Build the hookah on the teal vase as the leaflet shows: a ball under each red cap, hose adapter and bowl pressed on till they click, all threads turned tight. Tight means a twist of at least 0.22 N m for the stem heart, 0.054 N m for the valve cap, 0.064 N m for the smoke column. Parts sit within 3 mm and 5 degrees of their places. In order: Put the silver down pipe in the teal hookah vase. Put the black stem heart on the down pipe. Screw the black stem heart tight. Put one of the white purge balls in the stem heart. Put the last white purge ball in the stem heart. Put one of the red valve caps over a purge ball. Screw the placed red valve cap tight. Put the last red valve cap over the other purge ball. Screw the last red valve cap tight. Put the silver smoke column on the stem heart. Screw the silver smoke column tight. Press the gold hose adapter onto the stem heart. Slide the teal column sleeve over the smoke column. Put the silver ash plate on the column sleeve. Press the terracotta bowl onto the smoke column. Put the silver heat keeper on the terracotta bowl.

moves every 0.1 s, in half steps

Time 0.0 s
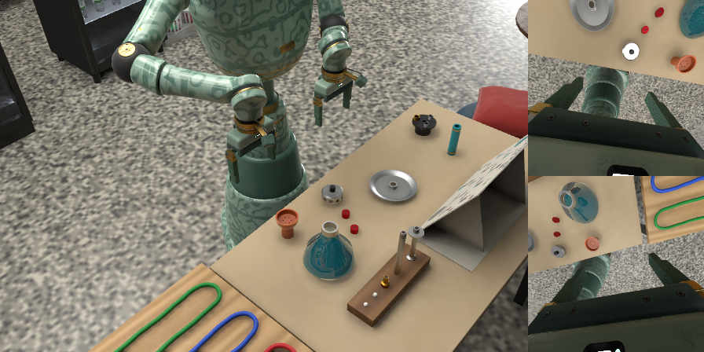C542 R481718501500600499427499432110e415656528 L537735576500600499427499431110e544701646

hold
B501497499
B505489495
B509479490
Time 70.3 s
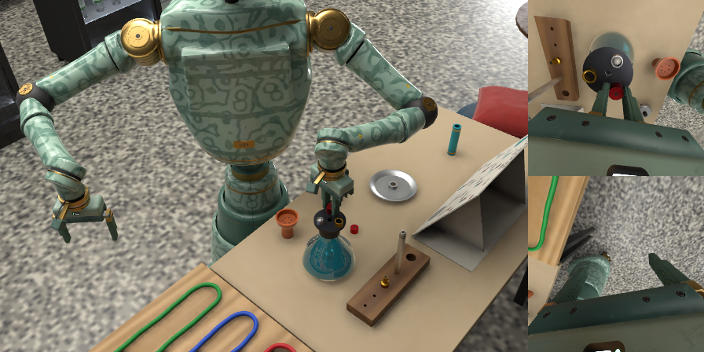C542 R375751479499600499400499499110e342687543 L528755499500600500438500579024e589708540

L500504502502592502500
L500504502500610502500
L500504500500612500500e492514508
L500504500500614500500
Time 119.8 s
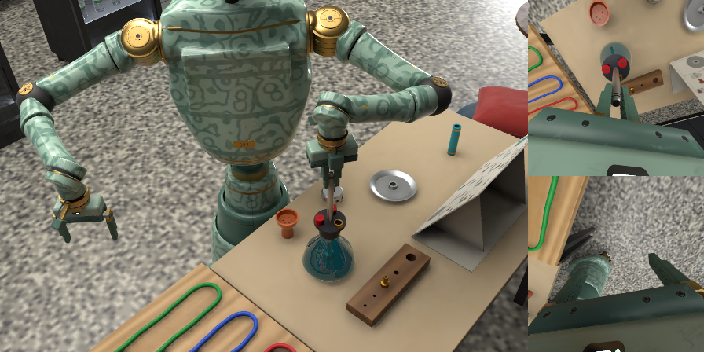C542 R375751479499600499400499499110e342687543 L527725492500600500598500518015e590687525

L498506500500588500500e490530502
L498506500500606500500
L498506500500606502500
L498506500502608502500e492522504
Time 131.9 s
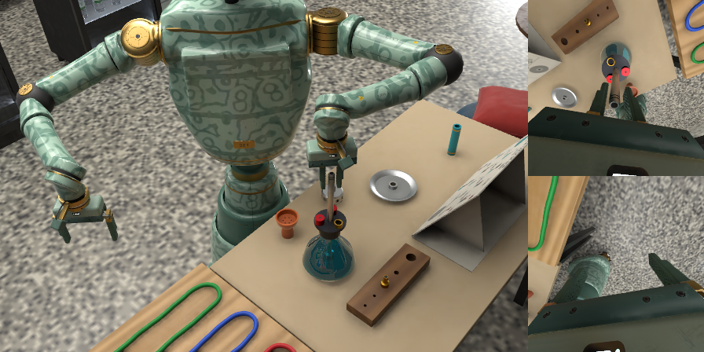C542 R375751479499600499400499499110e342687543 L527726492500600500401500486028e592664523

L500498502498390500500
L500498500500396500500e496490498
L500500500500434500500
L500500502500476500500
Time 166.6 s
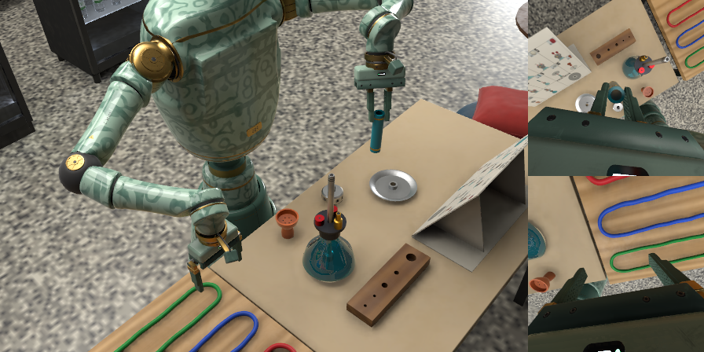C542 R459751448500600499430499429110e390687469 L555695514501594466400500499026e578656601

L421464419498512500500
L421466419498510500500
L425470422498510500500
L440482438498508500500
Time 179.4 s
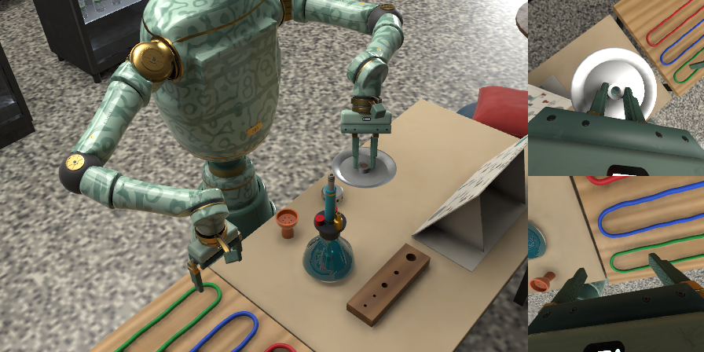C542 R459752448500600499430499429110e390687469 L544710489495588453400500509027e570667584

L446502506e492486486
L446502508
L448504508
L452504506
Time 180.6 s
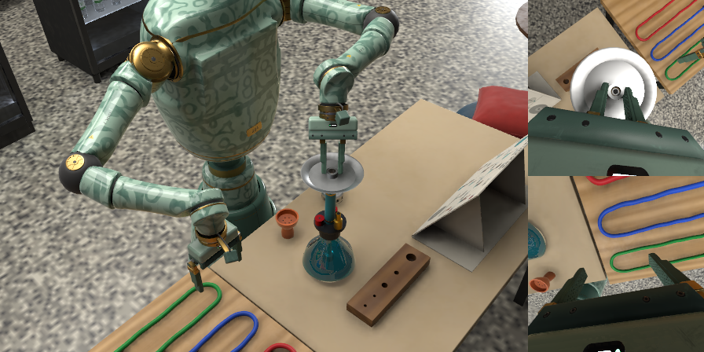C542 R459751448500600499430499429110e390687469 L527715490496588453400500509027e567666579

L500514502
hold
L500502500
hold
hold
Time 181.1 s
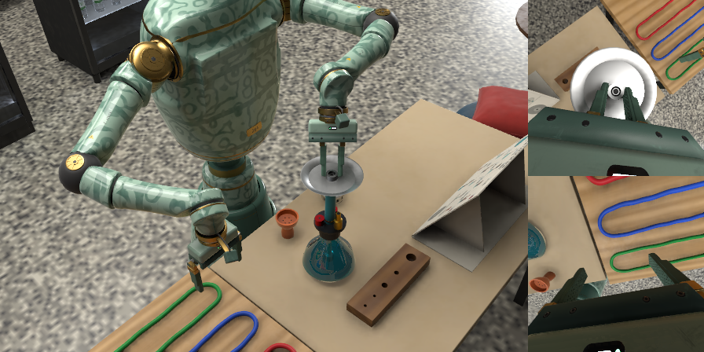C542 R459751448500600499430499429110e390687469 L527716491496588453400500509027e567668579

L500522500
L500544500
L502546500
L500532500
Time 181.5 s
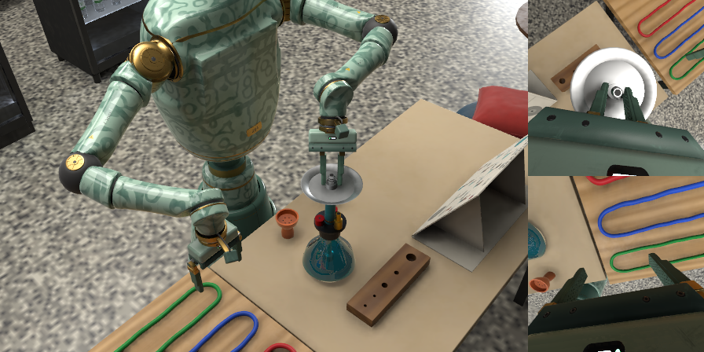C542 R459751448500600499430499429110e390687469 L527724491496588453400500509027e567672579

L500516502
hold
hold
L500504500502500500515
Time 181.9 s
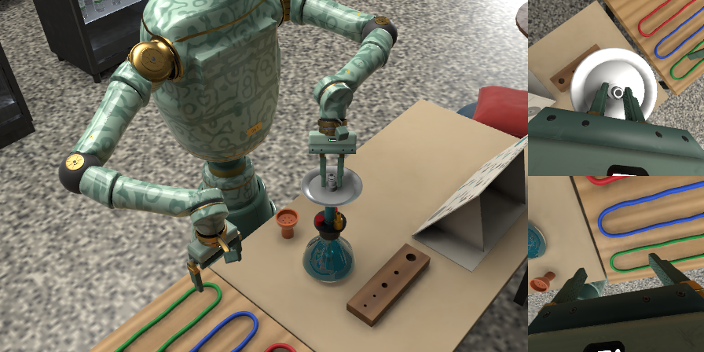C542 R459751448500600499430499429110e390687469 L527725491496588453400500509028e567673579

hold
L500502500
hold
hold
hold
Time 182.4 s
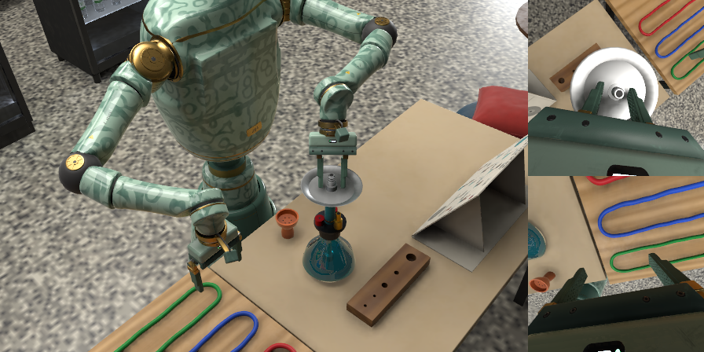C542 R459751448500600499430499429110e390687469 L527725490496588453400500509042e566674579

L500474502500500500540
L500448502500500500540
L502436506500500498540
L507438516
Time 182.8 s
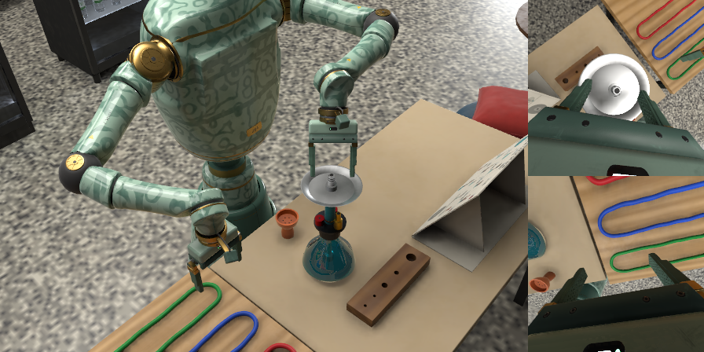C542 R459751448500600499430499429110e390687469 L528715491496588453400501509084e567668579

L520454551500500500500
L531474589
L524496611
L506516616
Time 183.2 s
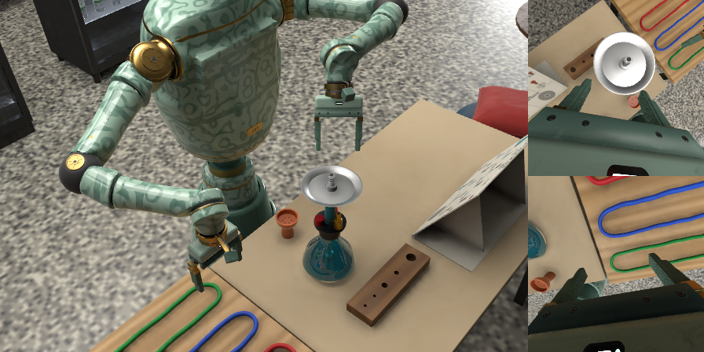C542 R459751448500600499430499429110e390687469 L532711510496588453400501509084e575664593

L473540601
L447564580
L428580548
L421588523
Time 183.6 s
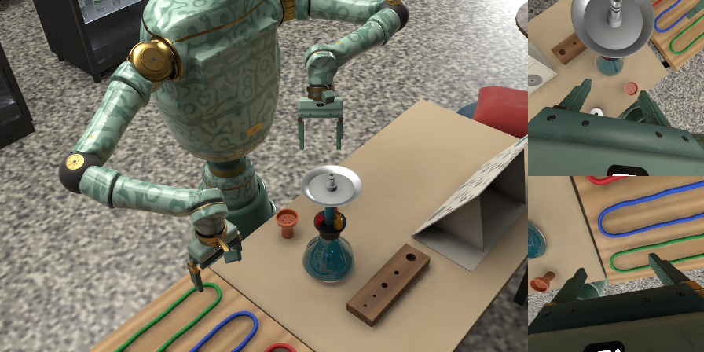C542 R459751448500600499430499429110e390687469 L521725524496588453400501509084e578670600

L422594505
L428598496
L436602492
L444606490
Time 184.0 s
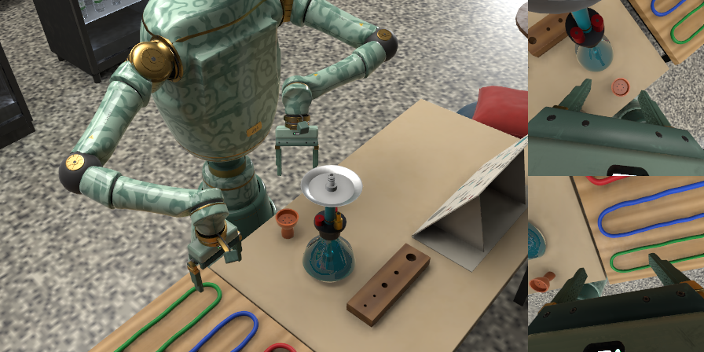C542 R459751448500600499430499429110e390687469 L506747523496588454400500509084e570686589

L456610490
L466612491
L480600495
L492578498
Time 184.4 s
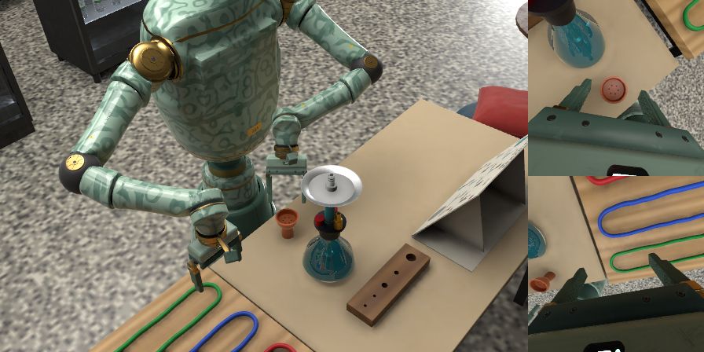C542 R459751448500600499430499429110e390687469 L500769521496588454400500509084e561703587

L498544500
hold
hold
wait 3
L502500500
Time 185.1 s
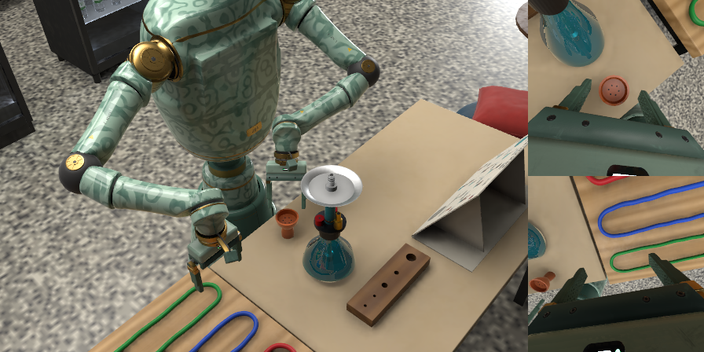C542 R459751448500600499430499429110e390687469 L500773521496588453400500509084e559706588

hold
hold
hold
L498518500e494504496
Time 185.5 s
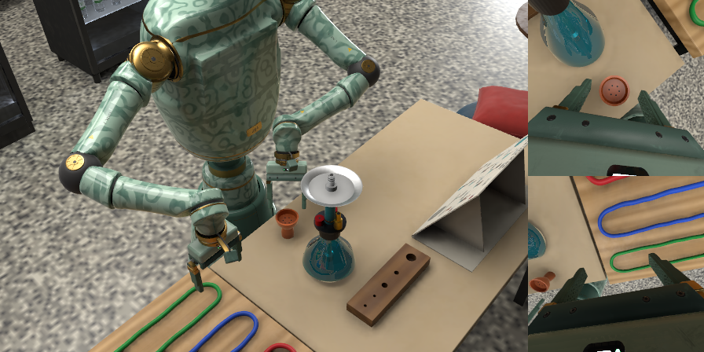C542 R459751448500600499430499429110e390687469 L500773521496588453400500509084e559706588

L496536500
L498544500
L498544500
L498542502
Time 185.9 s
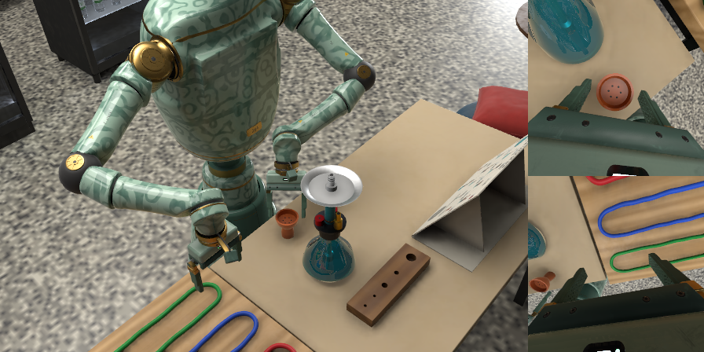C542 R459751448500600499430499429110e390687469 L499783520496588453400500509084e556710588

L500538502
L500522502
L500508502
hold
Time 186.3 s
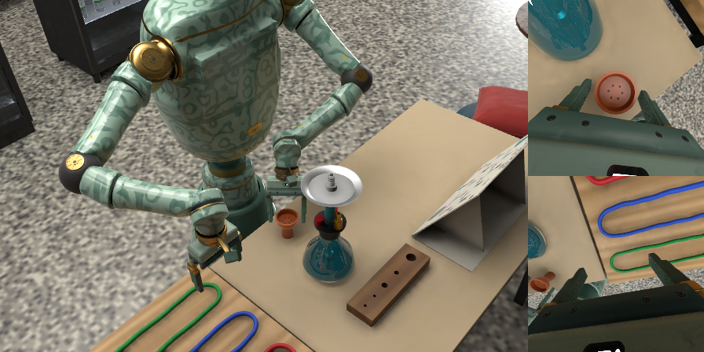C542 R459751448500600499430499429110e390687469 L499787520496588453400500509084e555713589

hold
L500498500500500500460
L500498500500500500460
L500498500500500500460
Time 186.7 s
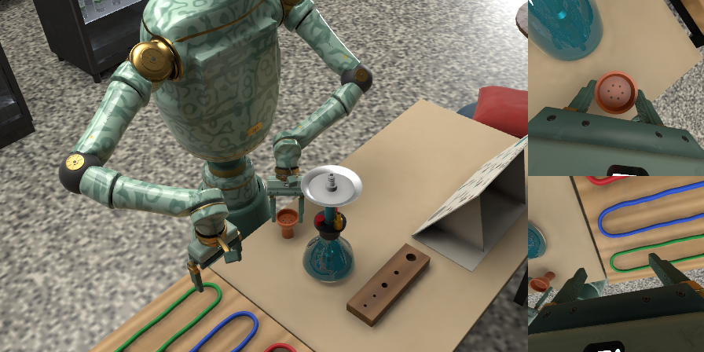C542 R459751448500600499430499429110e390687469 L499787520496588453400500509067e555713589

L500500500500500500490
L500500500500500500490
L500500500500500500490
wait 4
L500474500
L500444500e520472491
L504412502e530452489
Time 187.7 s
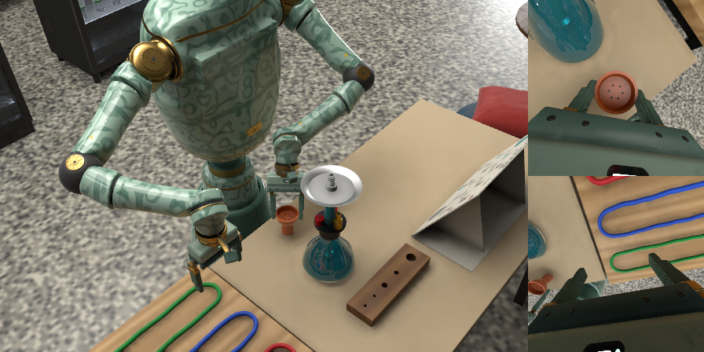C542 R459752448500600499430499429110e390687469 L500781520496588453400500509067e557710588

L508392502e536442491
L514380504e540432493
L522380505e540428495
L530380507e540420503
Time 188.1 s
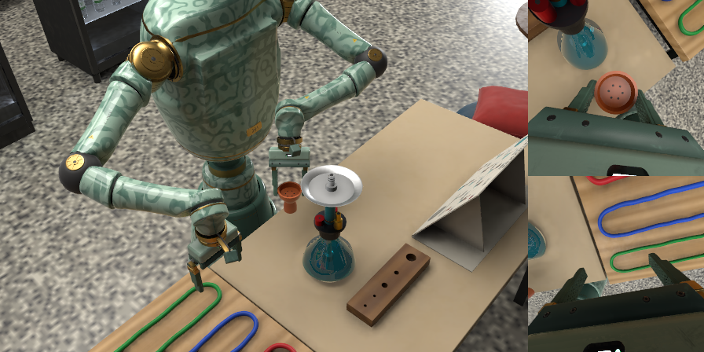C542 R459752448500600499430499429110e390687469 L503757522496588453400500509067e565696587

L534382507e538416509
L540386507e537414517
L546388506e537412527
L552390504
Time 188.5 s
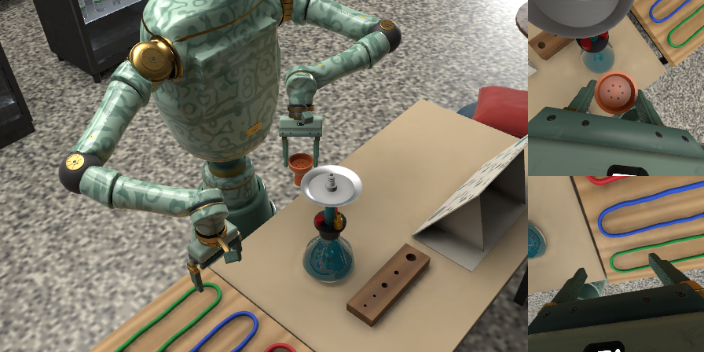C542 R459752448500600499430499429110e390687469 L512733523496588453400500509067e573678591

L556390502
L560394494
L563396484
L561402468
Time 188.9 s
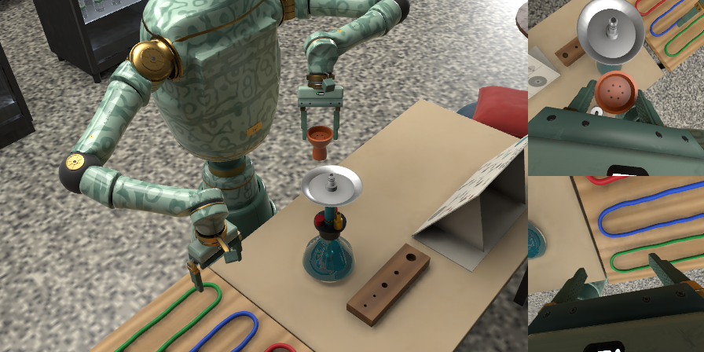C542 R459751448500600499430499429110e390687469 L523714523496588454400500509067e578662600

L554408450
L537424423
L515446401
L490470390
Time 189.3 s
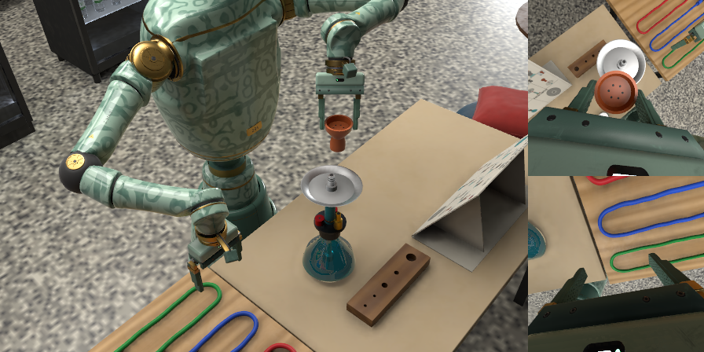C542 R459751448500600499430499429110e390687469 L532695507496589454400500510067e574654593

L474492395
L471508419
L474516447
L485512474
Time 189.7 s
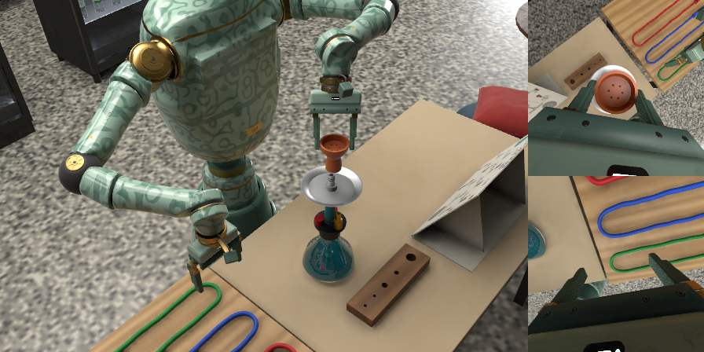C542 R459752448500600499430499429110e390687469 L527696489496589454400500509067e565655578

hold
hold
hold
hold
hold
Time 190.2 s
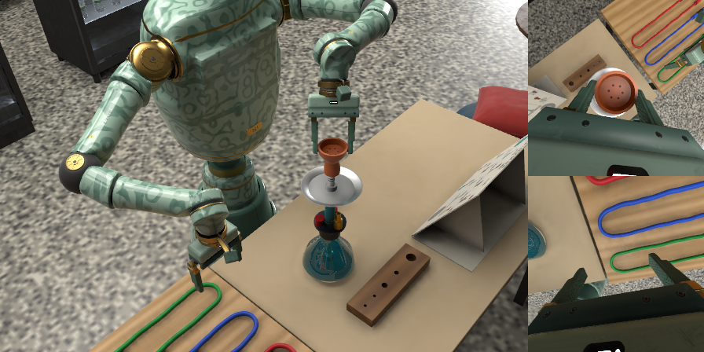C542 R459751448500600499430499429110e390687469 L527697488496589454400500509067e564655577

hold
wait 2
L498504508498500500500
L498508514
L501510516
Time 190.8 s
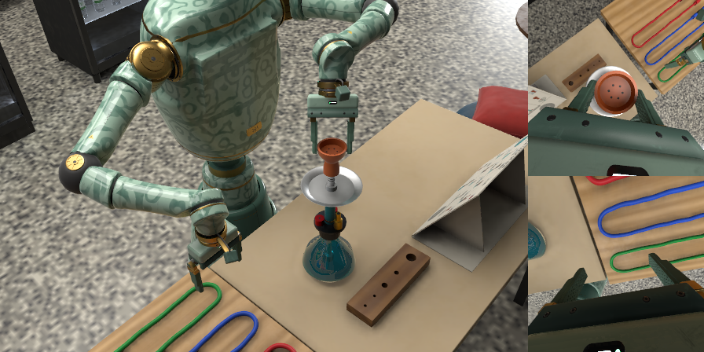C542 R459751448500600499430499429110e390687469 L526698490496588453400500509067e565656578

L500508514
L500510508
L500514502
L500516500
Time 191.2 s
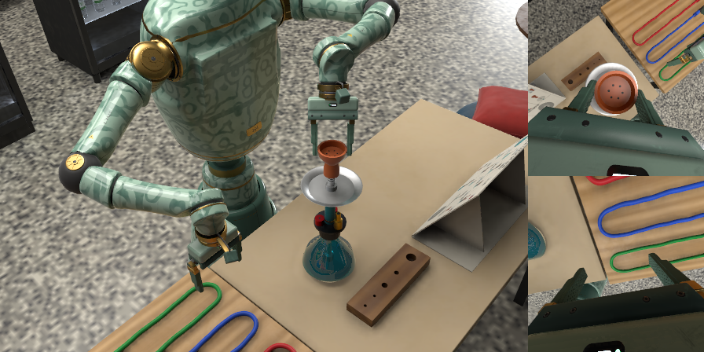C542 R459751448500600499430499429110e390687469 L527700491496588453400500509067e566657579

L498516500
L498520500
L498524500
hold
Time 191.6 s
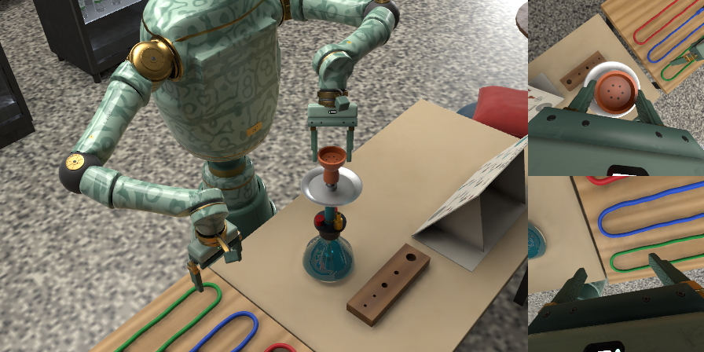C542 R459751448500600499430499429110e390687469 L527706491496588453400501509067e567660579

L498504500
L500500502500500502500
hold
hold
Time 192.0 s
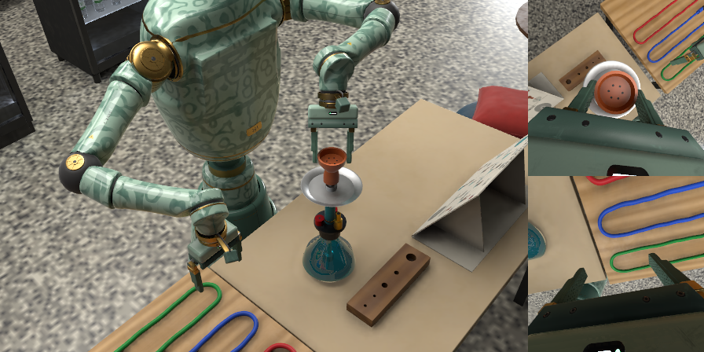C542 R459751448500600499430499429110e390687469 L527706491496588453400500509067e567661579

L498502500
L498508498
L498512498
L498516498
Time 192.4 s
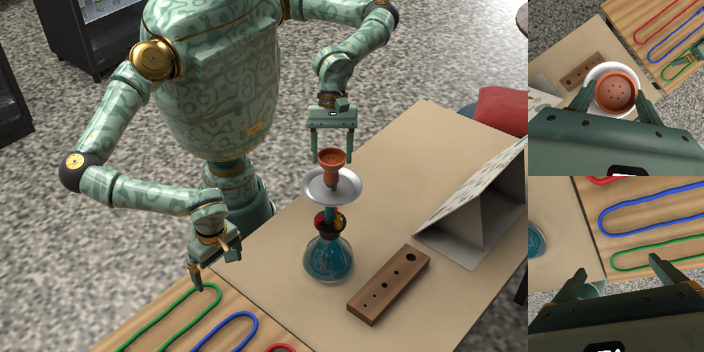C542 R459751448500600499430499429110e390687469 L527706490496588452400501509067e567661579

L498522498
L498526498
hold
L498524498
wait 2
L498516500
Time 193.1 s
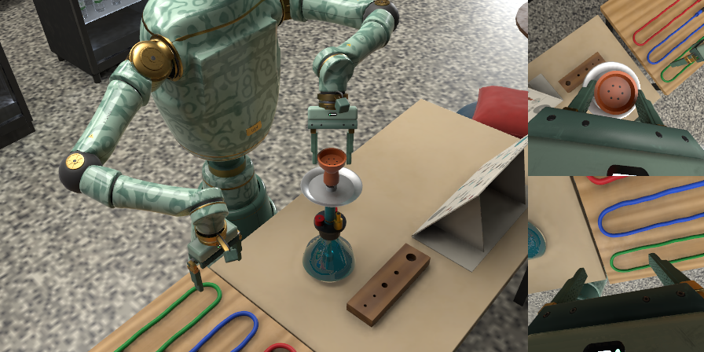C542 R459751448500600499430499429110e391687469 L527706490496587451400500509067e567662579

L500508502
L500502502
L498496504
L498494504
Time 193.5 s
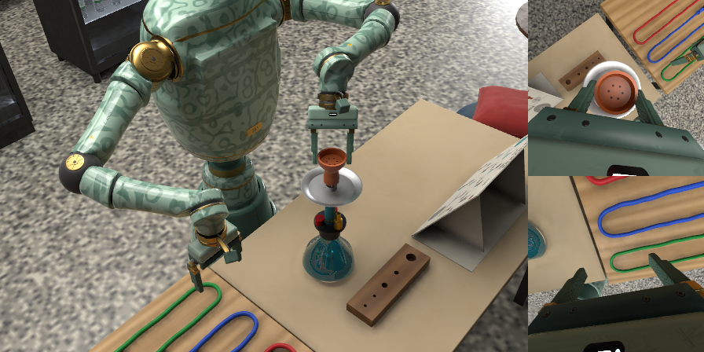C542 R459752448500600499430499429110e390687469 L527706491496588453400500509067e567661579

hold
hold
L498494502500500500517
hold
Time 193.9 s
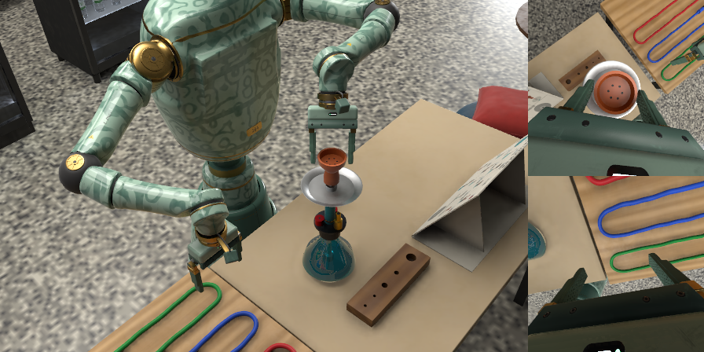C542 R459751448500600499430499429110e390687469 L527706491496588453400500509075e567661579

hold
hold
hold
hold
hold
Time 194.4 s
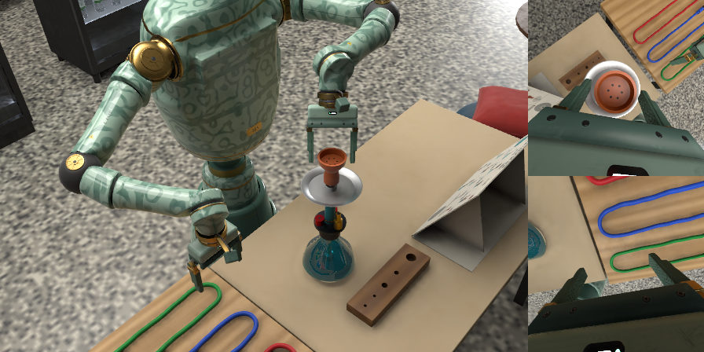C542 R459751448500600499430499429110e390687469 L527706491496588453400500509084e567661579

L500476502
L500458506
L503474532500506500500
L508508564500512500500
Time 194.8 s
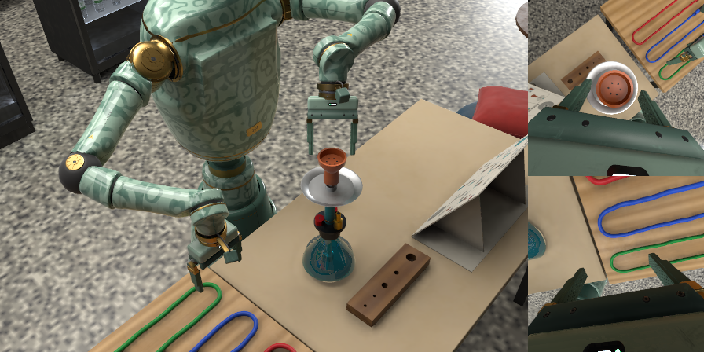C542 R459751448500600499430499429110e390687469 L527701492496588453400500510084e568658581

L513540586500516500500
L513562598500518502500
L511572600500522502500
L509578598500524500500
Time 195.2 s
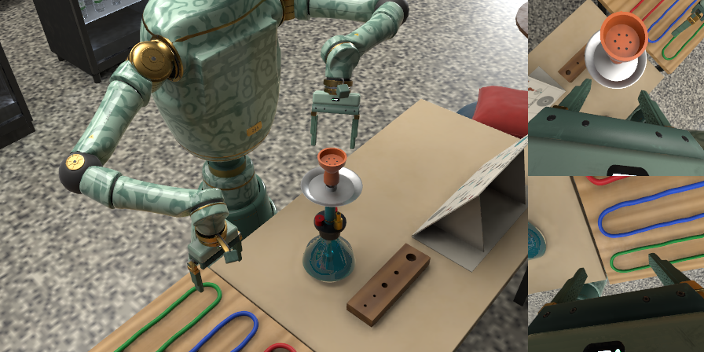C542 R459751448500600499430499429110e390687469 L530712513489588453403500524084e577666598

L509582594502526500500
L509584592502526500500
L509588590502526500500
L509590586502526502500
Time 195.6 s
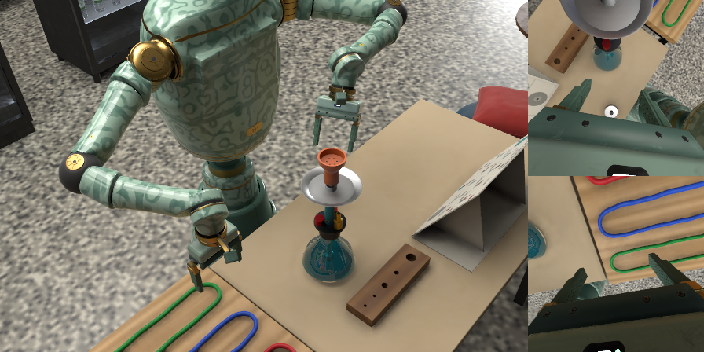C542 R459751448500600499430499429110e390687469 L532730532481588457409501542084e581679618

L509594580502526502500
L507598576500526500500
L506602570500524500500
L506604564500524500500
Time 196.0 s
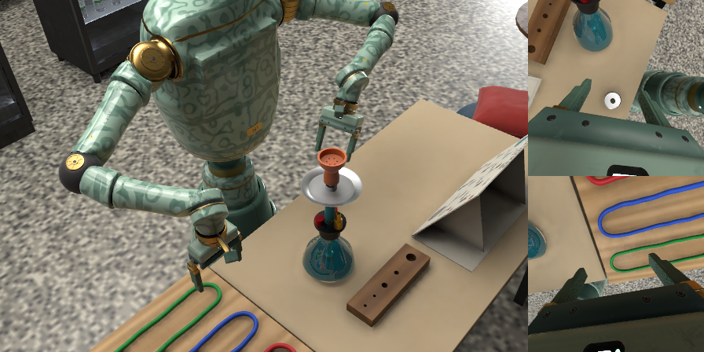C542 R459751448500600499430499429110e390687469 L534751548472588461419500558084e578688634

L506606552500522500500
L503608540500520500500
L503594526500516500500
L500572514500510500500
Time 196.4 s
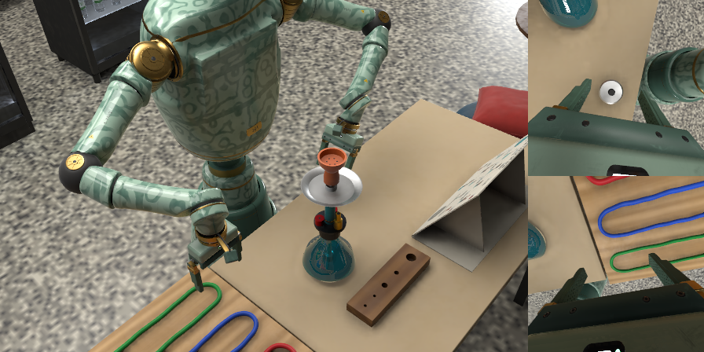C542 R459751448500600499430499429110e390687469 L535773556467588466428500570084e575696639

L500540506500504498500
hold
hold
L500498500500500500500
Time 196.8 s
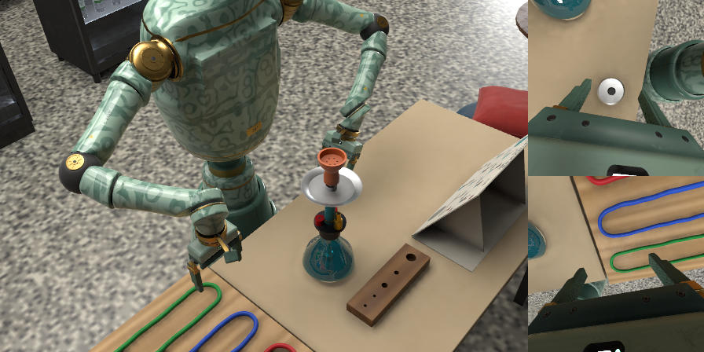C542 R459751448500600499430499429110e390687469 L535779557467588466429500571084e574699638

hold
hold
L504516500500500500460
L506532498
L504540498502500500500
